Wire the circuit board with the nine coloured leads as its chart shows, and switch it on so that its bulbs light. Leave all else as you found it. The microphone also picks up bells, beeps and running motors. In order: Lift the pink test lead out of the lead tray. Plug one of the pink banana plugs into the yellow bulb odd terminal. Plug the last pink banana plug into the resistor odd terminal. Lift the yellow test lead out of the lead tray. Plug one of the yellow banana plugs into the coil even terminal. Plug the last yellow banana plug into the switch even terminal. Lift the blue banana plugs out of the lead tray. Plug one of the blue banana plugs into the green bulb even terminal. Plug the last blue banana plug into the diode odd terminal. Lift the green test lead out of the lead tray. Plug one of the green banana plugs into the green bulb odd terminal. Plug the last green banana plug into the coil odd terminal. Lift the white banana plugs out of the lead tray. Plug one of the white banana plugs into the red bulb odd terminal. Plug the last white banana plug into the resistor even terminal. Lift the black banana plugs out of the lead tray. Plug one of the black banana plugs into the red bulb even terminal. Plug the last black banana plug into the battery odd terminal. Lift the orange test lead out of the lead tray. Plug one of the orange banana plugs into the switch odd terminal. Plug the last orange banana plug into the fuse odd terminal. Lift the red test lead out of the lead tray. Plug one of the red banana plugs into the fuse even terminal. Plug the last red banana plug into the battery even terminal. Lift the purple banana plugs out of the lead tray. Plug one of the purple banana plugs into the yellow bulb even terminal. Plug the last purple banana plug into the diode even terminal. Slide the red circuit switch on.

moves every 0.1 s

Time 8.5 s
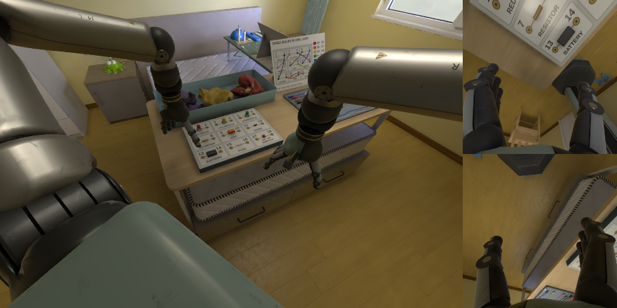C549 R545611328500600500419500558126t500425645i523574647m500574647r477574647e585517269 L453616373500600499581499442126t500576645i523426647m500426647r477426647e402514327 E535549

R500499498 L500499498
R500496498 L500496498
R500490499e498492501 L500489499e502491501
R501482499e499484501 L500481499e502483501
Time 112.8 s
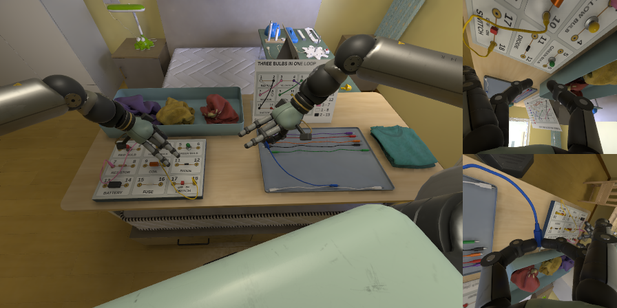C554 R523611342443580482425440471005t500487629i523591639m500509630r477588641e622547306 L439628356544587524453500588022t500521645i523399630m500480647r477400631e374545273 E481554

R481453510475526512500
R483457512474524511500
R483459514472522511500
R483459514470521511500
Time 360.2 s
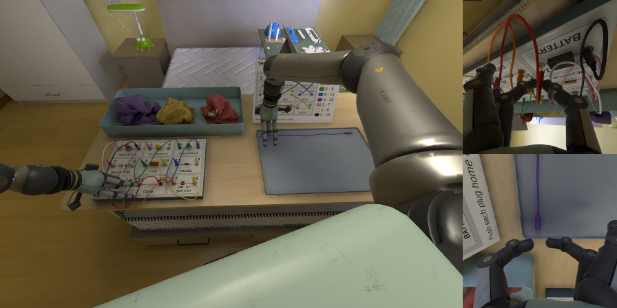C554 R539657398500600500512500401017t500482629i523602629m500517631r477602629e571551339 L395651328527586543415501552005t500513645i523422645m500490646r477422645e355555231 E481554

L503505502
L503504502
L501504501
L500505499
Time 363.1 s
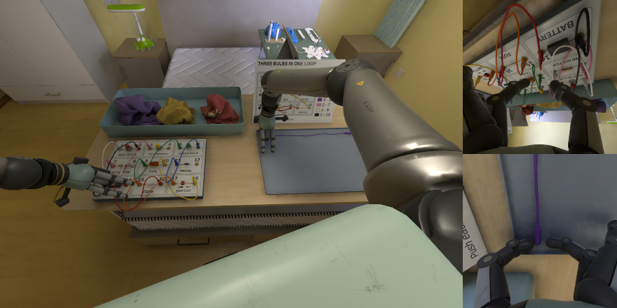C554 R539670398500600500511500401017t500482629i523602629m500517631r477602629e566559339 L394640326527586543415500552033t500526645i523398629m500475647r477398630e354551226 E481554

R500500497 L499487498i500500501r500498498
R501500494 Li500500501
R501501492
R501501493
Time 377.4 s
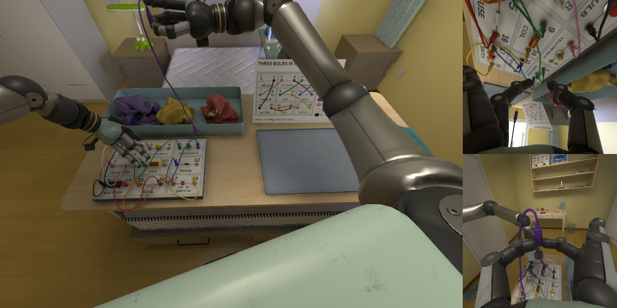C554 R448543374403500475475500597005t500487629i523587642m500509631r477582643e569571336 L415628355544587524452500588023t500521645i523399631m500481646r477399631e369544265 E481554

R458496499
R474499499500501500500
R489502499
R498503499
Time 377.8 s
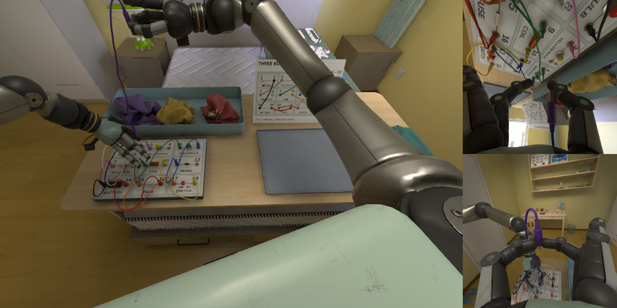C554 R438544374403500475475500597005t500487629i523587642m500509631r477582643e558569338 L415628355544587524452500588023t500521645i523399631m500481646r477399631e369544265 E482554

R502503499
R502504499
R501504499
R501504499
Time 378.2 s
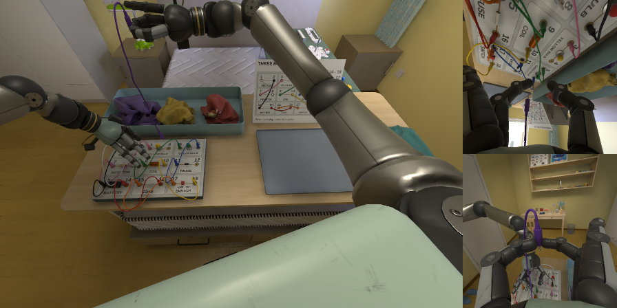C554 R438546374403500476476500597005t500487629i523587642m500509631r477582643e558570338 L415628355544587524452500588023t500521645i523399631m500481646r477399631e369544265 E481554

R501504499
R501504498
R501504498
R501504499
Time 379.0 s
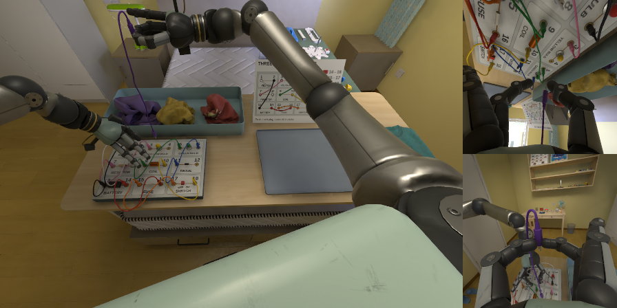C554 R438549374403500476476500597005t500487629i523587642m500509631r477582643e559572337 L415628355544587524453500588023t500521645i523399631m500481646r477399631e369544265 E481554

hold
hold
hold
hold
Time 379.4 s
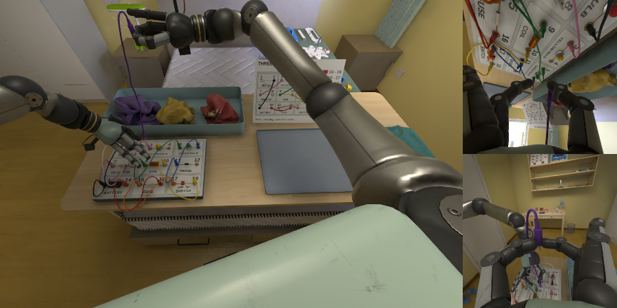C554 R438549374403500476476500597005t500487629i523587642m500509631r477582643e559572337 L415628355544587524453500588023t500521645i523399631m500481646r477399631e369544265 E481554

hold
hold
hold
hold
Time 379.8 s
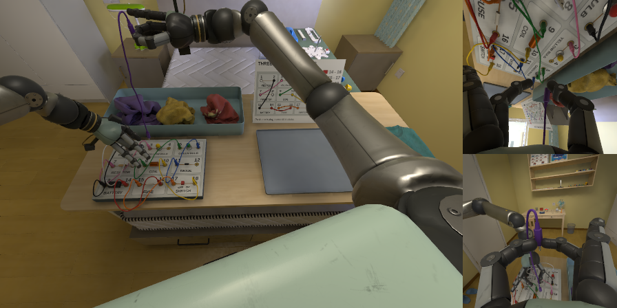C554 R438549374403500476476500597005t500487629i523587642m500509631r477582643e559572337 L415628355544587524453500588023t500521645i523399631m500481646r477399631e369544265 E481554

hold
hold
hold
hold
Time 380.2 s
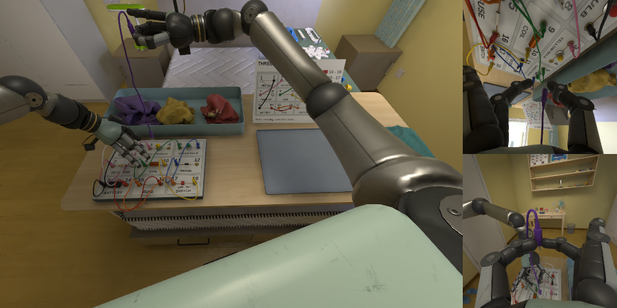C554 R438549374403500476476500597005t500487629i523587642m500509631r477582643e559572337 L415628355544587524452500588023t500521645i523399631m500481646r477399631e369544265 E481554

hold
hold
hold
hold
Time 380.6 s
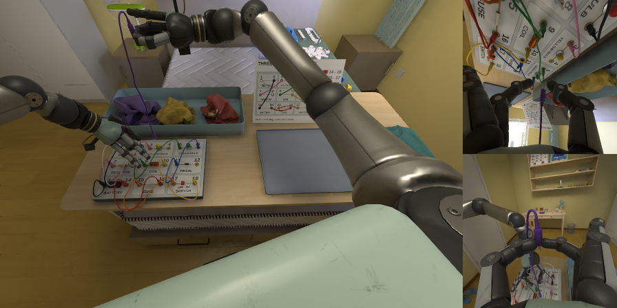C554 R438549374403500476476500597005t500487629i523587642m500509631r477582643e559572337 L415628355544587524452500588023t500521645i523399631m500481646r477399631e369544265 E481554

hold
hold
hold
hold
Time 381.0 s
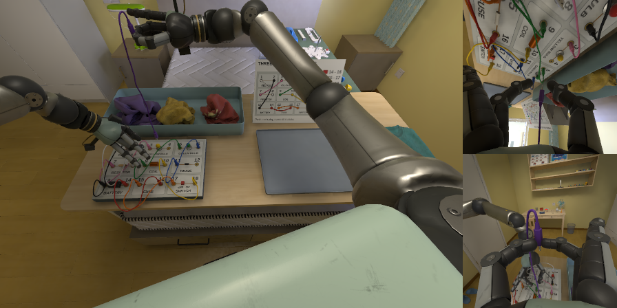C554 R438549374403500476476500597005t500487629i523587642m500509631r477582643e559572337 L415628355544587524453500588023t500521645i523399631m500481646r477399631e369544265 E481554

hold
hold
hold
hold
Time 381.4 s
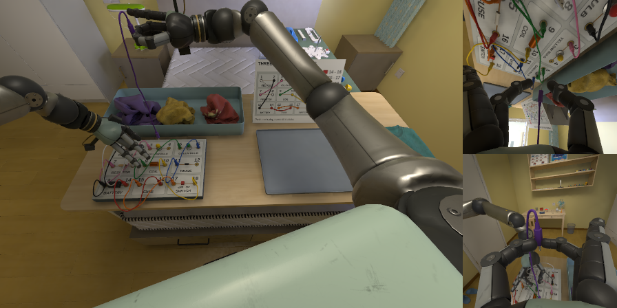C554 R438549374403500476476500597005t500487629i523587642m500509631r477582643e559572337 L415628355544587524453500588023t500521645i523399631m500481646r477399631e369544265 E481554

hold
hold
hold
hold
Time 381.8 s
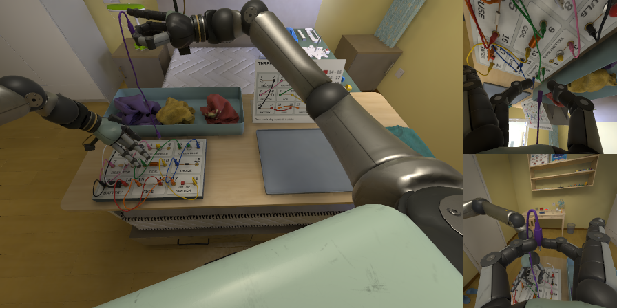C554 R438549374403500476476500597005t500487629i523587642m500509631r477582643e559572337 L415628355544587524452500588023t500521645i523399631m500481646r477399631e369544265 E481554

hold
hold
hold
hold
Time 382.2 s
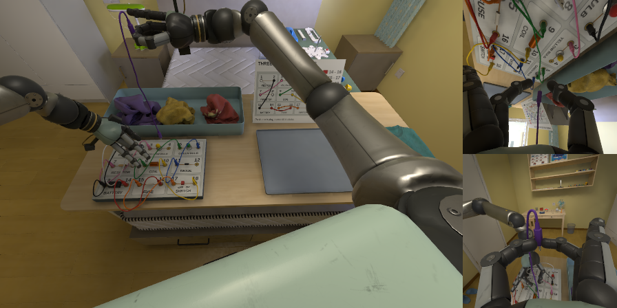C554 R438549374403500476476500597005t500487629i523587642m500509631r477582643e559572337 L415628355544587524453500588023t500521645i523399631m500481646r477399631e369544265 E481554

hold
hold
hold
hold
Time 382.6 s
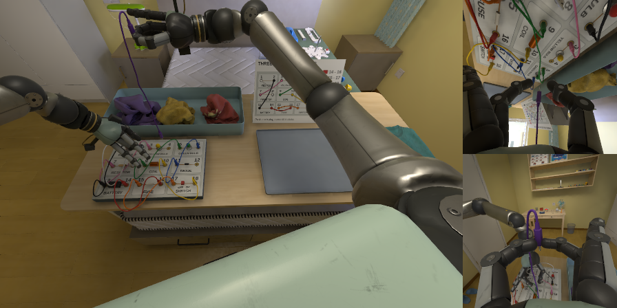C554 R438549374403500476476500597005t500487629i523587642m500509631r477582643e559572337 L415628355544587524453500588023t500521645i523399631m500481646r477399631e369544265 E481554

hold
hold
hold
hold
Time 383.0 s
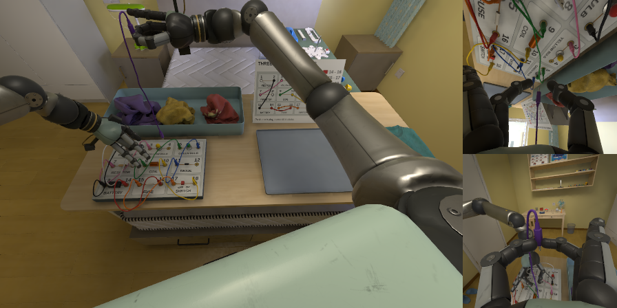C554 R438549374403500476476500597005t500487629i523587642m500509631r477582643e559572337 L415628355544587524453500588023t500521645i523399631m500481646r477399631e369544265 E481554

hold
hold
hold
hold
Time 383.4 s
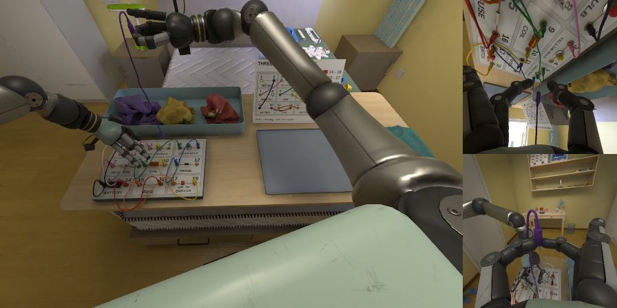C554 R438549374403500476476500597005t500487629i523587642m500509631r477582643e559572337 L415628355544587524452500588023t500521645i523399631m500481646r477399631e369544265 E481554

hold
hold
hold
hold
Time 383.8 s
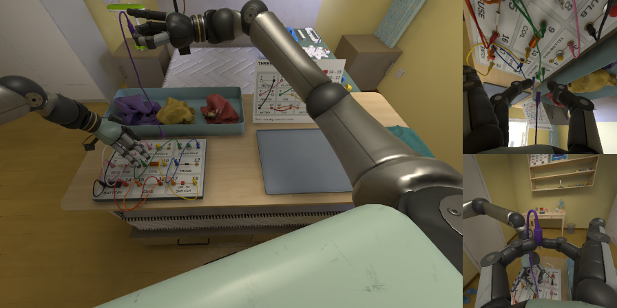C554 R438549374403500476476500597005t500487629i523587642m500509631r477582643e559572337 L415628355544587524453500588023t500521645i523399631m500481646r477399631e369544265 E481554

hold
hold
hold
L507498500500493501500t500502500m500498500
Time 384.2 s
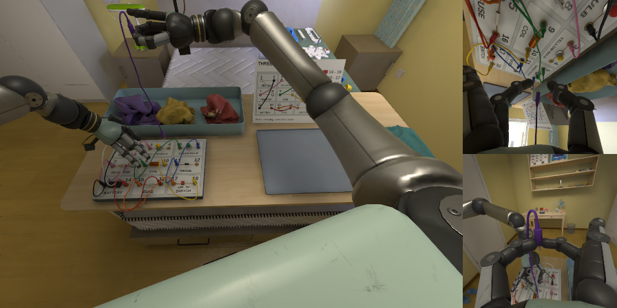C554 R438549374403500476476500597005t500487629i523587642m500509631r477582643e559572337 L415628355543587524451500587023t500521645i523399631m500481646r477399631e369544265 E481554

L516497501499485501500t500505500m500495500
L527496502499474502500t500504500
R502499498 L534495504500466502500
L534496507502465501500
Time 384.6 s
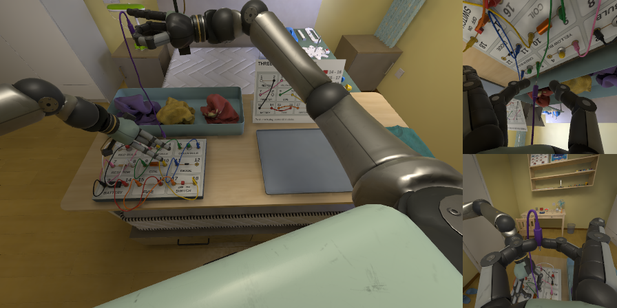C554 R438549374403500476476500597005t500487629i523587642m500509631r477582643e559572338 L426627357528588539421499561031t500525645i523399631m500476646r477399631e369546265 E482554

L530498510502469500500e514503520
L520499510502478499500e514500519
L512499509502485499500
L505499504
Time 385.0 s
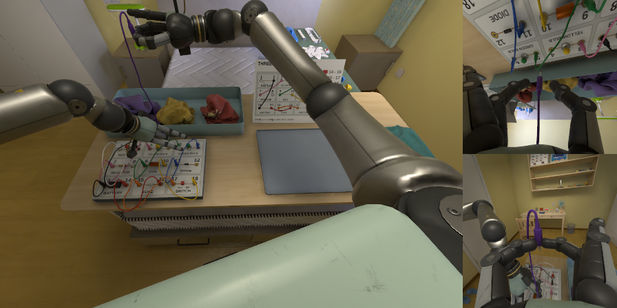C554 R438549374403500476476500597005t500487629i523587642m500509631r477582643e558572337 L433627361516586548406498535032t500525645i523399631m500476646r477399631e373547271 E481554

hold
L500499499500500500500
L500499499
L501499499500499500500t500499500i500498498m500501500r500498498
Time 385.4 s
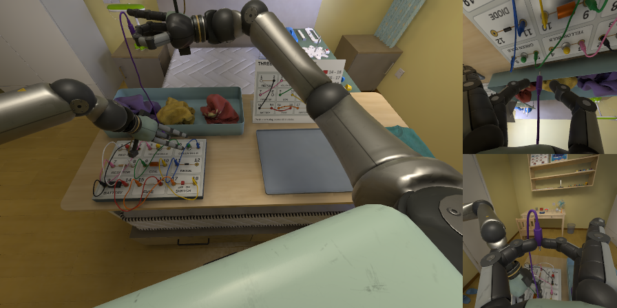C554 R438549374403500476476500597005t500487629i523587642m500509631r477582643e559572337 L433627362516586548406498534032t500525645i523399631m500476646r477399631e374547272 E481554

L503500503500493500500t500495500m500504500
L506500508499487499500
L505500508499487499500t500495500m500504500
L503500504500489499500t500495500m500504500
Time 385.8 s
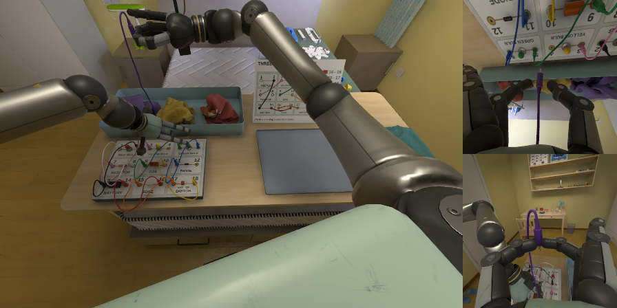C554 R438549374403500476476500597005t500487629i523587642m500509631r477582643e559572337 L435627365509587549402500518023t500521645i523400632m500480646r477400631e377547276 E481554

L501499501t500495500m500504500
L500499499500498500500t500495500m500504500
Lt500495500m500504500
Lt500495500m500504500
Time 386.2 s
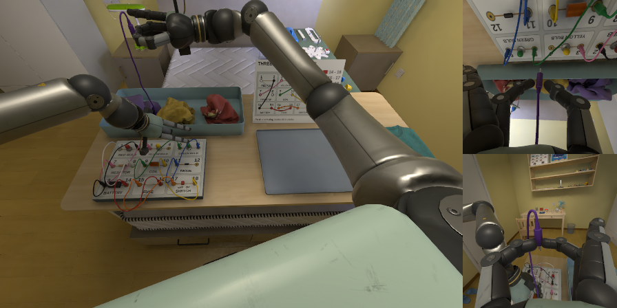C554 R438549374403500476476500597005t500487629i523587642m500509631r477582643e559572337 L435627365507587549401500515013t500515645i523400632m500484646r477400631e379548277 E481554

Lt500495500m500504500
Lt500495500m500504500
Lt500495500m500504500
Lt500493497i500499499m500512495r500499499
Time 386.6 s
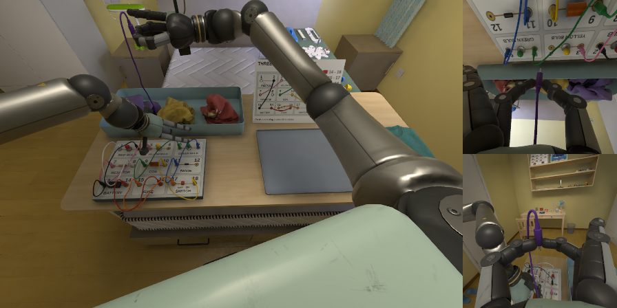C554 R438549374403500476476500597005t500487629i523587642m500509631r477582643e559572337 L435627365507587549401500515007t500511645i523400632m500486647r477400631e379548277 E481554

Lt500485492i500502501m500525487r500502501
Lt500479487i500505504m500534478r500505504
Li500506505m500533480r500506505
Lt500479488i500504503m500534480r500505503
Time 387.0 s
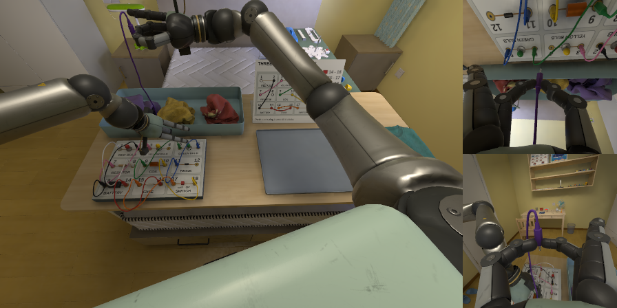C554 R438549374403500476476500597005t500487629i523587642m500509631r477582643e559572337 L435627365507587549401500515004t500510644i523407638m500488646r477407637e379548277 E481554

R501500499 L500499499t500479489i500503502r500503502
R504505500 L497502502500505500500i500503502r500503502
R510513502 L492506506499511499500i500503502r500506504
R519525506 L486513512497519497500
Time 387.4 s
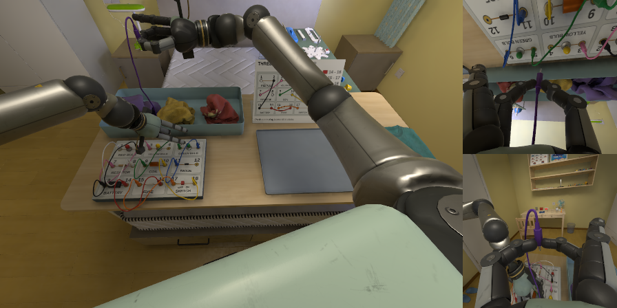C554 R441554375403500476476500597005t500487629i523587642m500509631r477582643e560574337 L433629367514587547403501526004t500510644i523411640m500488646r477412641e378549277 E481554

R527535511e519509495 L483519516497525496500i500502501r500503502
R530541513e520508495 L485526513498522497500
R531542513 L490530509499515498500i500502501
R532543511 L496531503500508499500i500503502
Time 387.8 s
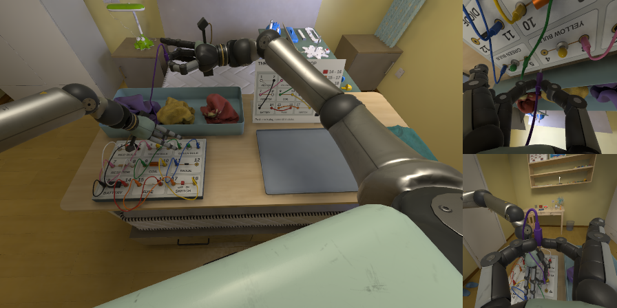C554 R454571381403500476476500597005t500487629i523587642m500509631r477582643e569578334 L428641372530588537414507551004t500510644i523413641m500488646r477414642e379554277 E481554

R533543511 L499529499
R532543511 L500521498
R530541512 L500512499
R530542511 L500505499i500499499
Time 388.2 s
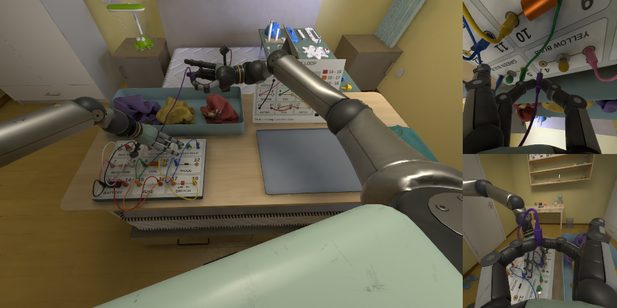C554 R468590387403500476476500597005t500487629i523587642m500509631r477582643e574580332 L428649372530588538415507552004t500510644i523415643m500488646r477414642e380559279 E481554

R528539511500500500500
R521528508 Li500500499
R513517504 Li500502501
R505507500 Li500504502
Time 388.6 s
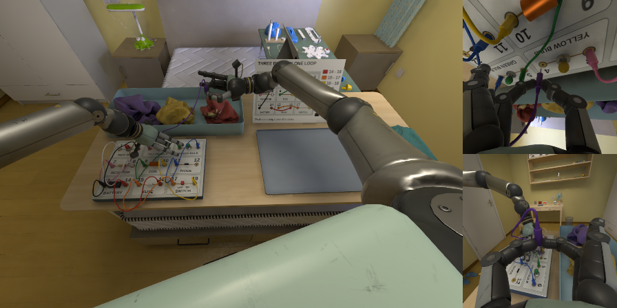C554 R475601390403499476476500597005t500487629i523587642m500509631r477582643e573579333 L428650372530588538415507552004t500510644i523416642m500488646r477414642e380559278 E481554

R501502498 Li500505502
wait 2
Li500502501
hold
L500500499
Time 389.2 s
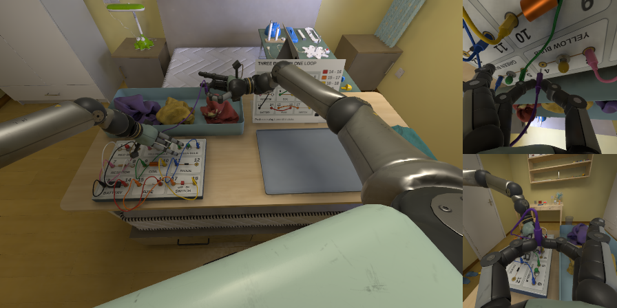C554 R476602390403500476476500597005t500487629i523587642m500509631r477582643e573579333 L428649372530588538415507552004t500510644i523422645m500488646r477414642e380559278 E481554

L499503500500500499500e504500504
L498507501499500498500
L499507502
L501506501
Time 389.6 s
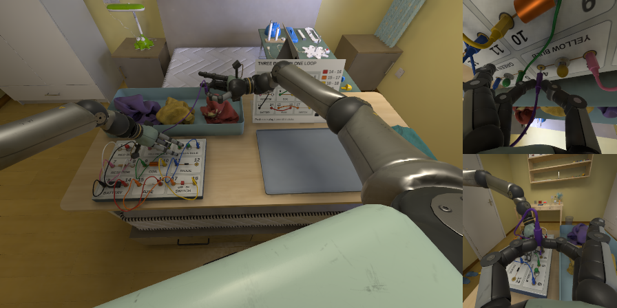C554 R476602390403500476476500597005t500487629i523587642m500509631r477582643e573579333 L427652373532587537415509552004t500510644i523422645m500488646r477414642e381560280 E481554

L502504501
L502504501
L501505500
L500505499
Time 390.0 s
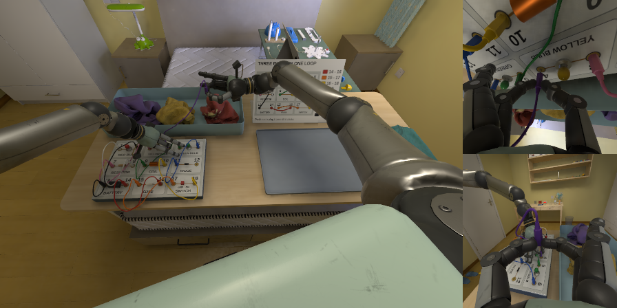C554 R476602390403500476476500597005t500487629i523587642m500509631r477582643e573579333 L428654374532587537415509552004t500510644i523422645m500488646r477414642e383561281 E481554

hold
L500503498
hold
hold
L500505498
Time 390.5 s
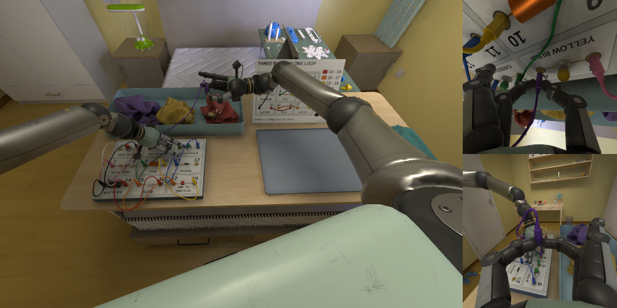C554 R476602390403500476476500597005t500487629i523587642m500509631r477582643e573579333 L428655374532587537415509552004t500510644i523422645m500488646r477414642e383562281 E481554

L499507497
L499508497
L499511496
L499513496
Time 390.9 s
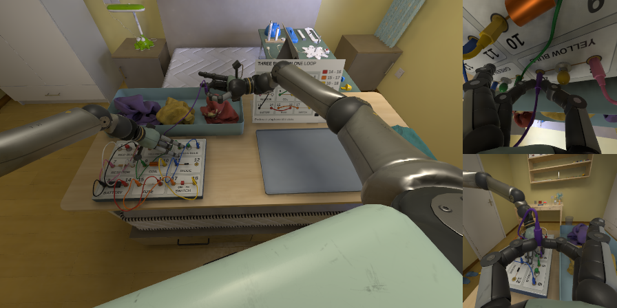C554 R476602391403500476476500597005t500487629i523587642m500509631r477582643e573579333 L427656375532587538415508552004t500509644i523422645m500488646r477414642e383563281 E481554

L499514496
hold
L499510497
hold
hold
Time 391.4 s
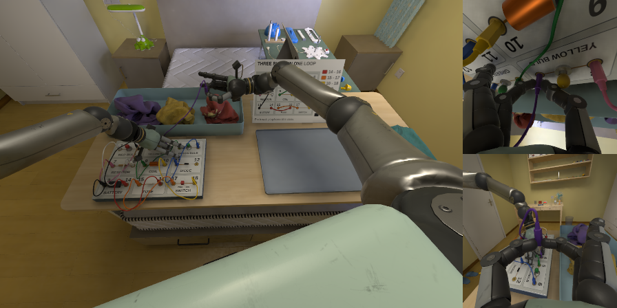C554 R476602391403500476476500597005t500487629i523587642m500509631r477582643e572579334 L427657375532587538415509552004t500509643i523422645m500488646r477414642e383564281 E481554

L500503497
L500497498
L500496499
hold
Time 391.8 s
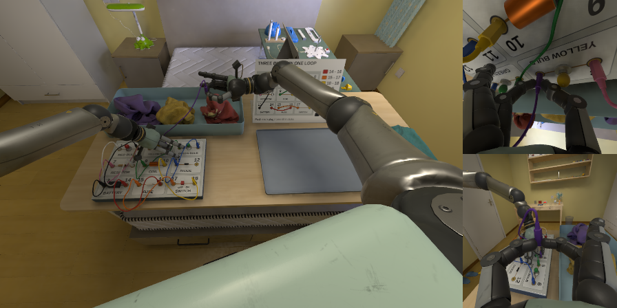C554 R476602390403500476476500597005t500487629i523587642m500509631r477582643e573579333 L428657374532588537415509552004t500510644i523422645m500488646r477414642e383563280 E481554

hold
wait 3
L500497499
L500496499
hold
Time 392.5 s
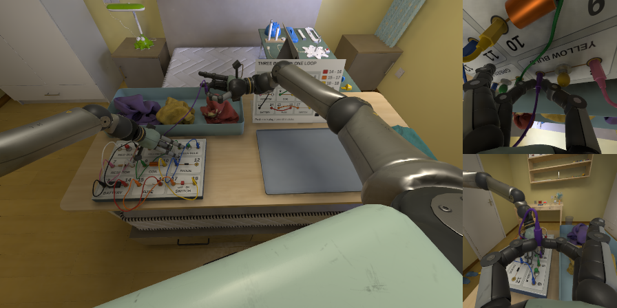C554 R476602390403500476476500597005t500487629i523587642m500509631r477582643e573579333 L428656374531588537415509552004t500510644i523422645m500488646r477414642e383563280 E481554

hold
Lt500511499i500504501m500494499r500503501
Lt500508498r500501500
Lt500508497i500504501r500501500
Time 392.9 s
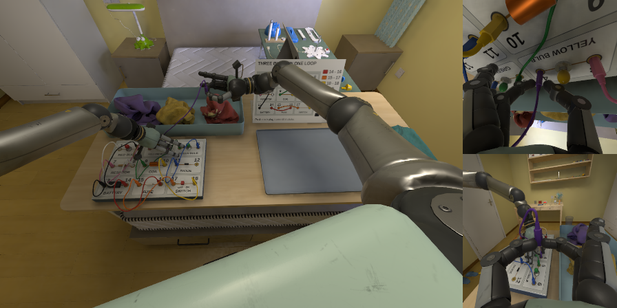C554 R476602390403500476476500597005t500487629i523587642m500509631r477582643e573579333 L428656374532587537415509552011t500515643i523425646m500486645r477416643e383562280 E481554

Lt500509499i500504501m500493499r500504501
Lt500505502m500493501r500505502
Lm500496502r500506502
Li500501500r500506502
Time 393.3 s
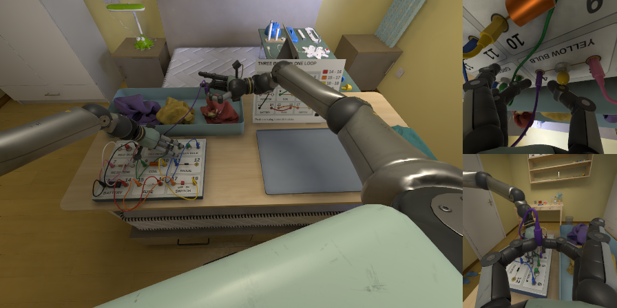C554 R476602390403500476476500597005t500487629i523587642m500509631r477582643e573579333 L428656374532587537415509552025t500522643i523429647m500478646r477421644e383562280 E481554

Lr500506502
Lr500506502
Lr500505501
Lt500500501
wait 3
L500500499
hold
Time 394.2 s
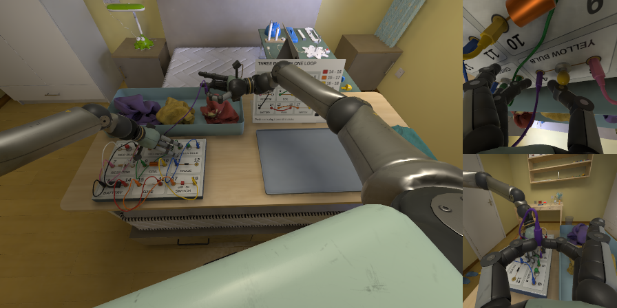C554 R476602390403500476476500597005t500487629i523587642m500509631r477582643e573579333 L428656374532587537415509552026t500522645i523430647m500478647r477430646e383563280 E481554

hold
hold
L500497499
L499493499
L497486498501499500500
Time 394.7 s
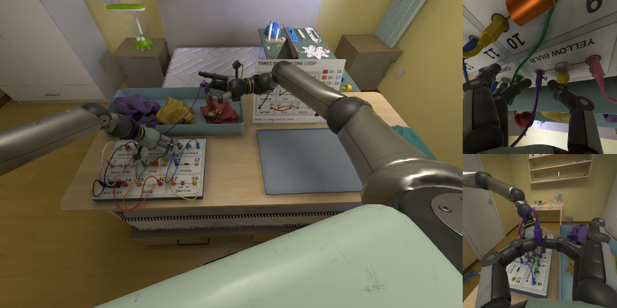C554 R476602390403500476476500597005t500487629i523587642m500509631r477582643e573579333 L427655374532587537415509552025t500522645i523430647m500478647r477430646e383562280 E481554

L496481495
L494478492
L494479491
L495483492
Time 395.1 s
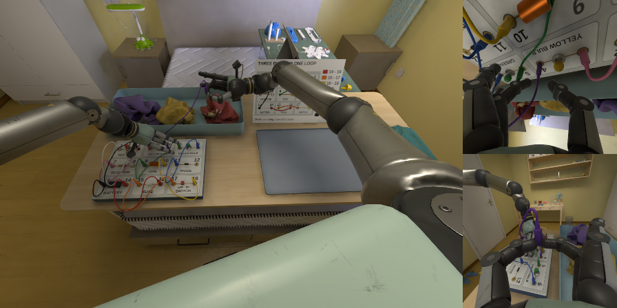C554 R476602390403500476476500597005t500487629i523587642m500509631r477582643e573579333 L425648372531587538415508552026t500522645i523430647m500478647r477430646e378558277 E481554

L497488494
L498494496
L500498498
hold
hold
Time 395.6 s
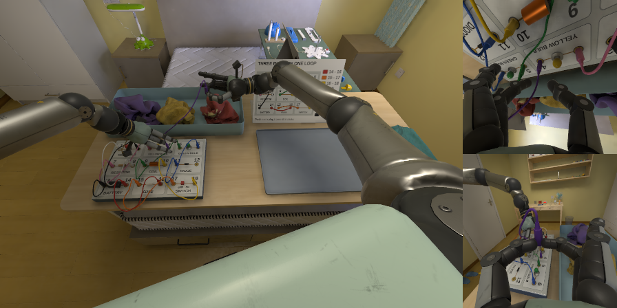C554 R476602390403500476476500597005t500487629i523587642m500509631r477582643e573579333 L424644370531587538415508551026t500522645i523430647m500478647r477430646e377556275 E481554

L498493493
L494486485
L487474473e481483479
L482465463500501500500
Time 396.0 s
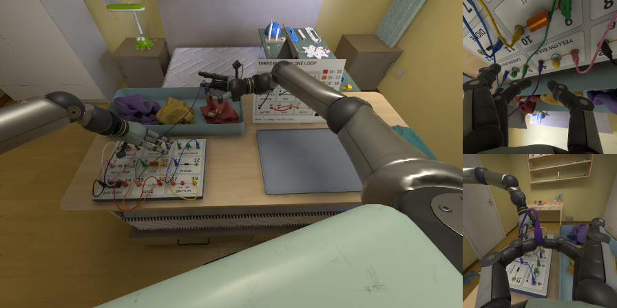C554 R476602390403500476476500597005t500487629i523587642m500509631r477582643e573579333 L422640366531587538415508552026t500522645i523430647m500478647r477430646e372552269 E481554

L485461460500504500500
R499499496 L495462461500509501500
R498499491 L514460466500518502500
R496500483 L531459469501526502500
